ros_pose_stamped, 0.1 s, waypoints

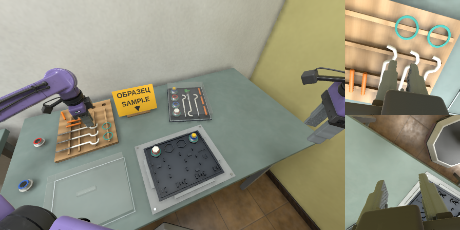R 440 -299 1110, 0 0 -100, -98 20 0, 50. L 447 454 936, 1 -1 -100, -78 -62 0, 19. Base. Camera 127 17 1433, 65 15 -74, 22 -98 0
right_pose: {position: {x: 0.4402, y: -0.2987, z: 1.1101}, orientation: {x: 0.633, y: -0.774, z: 0.000, w: 0.001}}
right_gripper: {position: 0.0498}
left_pose: {position: {x: 0.4470, y: 0.4543, z: 0.9364}, orientation: {x: 0.900, y: -0.435, z: 0.007, w: 0.001}}
left_gripper: {position: 0.0189}
base: {forward: 0.0000, left: 0.0000, turn_left: 0.000}

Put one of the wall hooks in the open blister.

right_pose: {position: {x: 0.4405, y: -0.2987, z: 1.1098}, orientation: {x: 0.633, y: -0.774, z: 0.000, w: 0.001}}
left_pose: {position: {x: 0.4398, y: 0.5050, z: 0.9300}, orientation: {x: 0.889, y: -0.458, z: 0.001, w: 0.001}}
base: {forward: 0.0001, left: 0.0000, turn_left: 0.000}
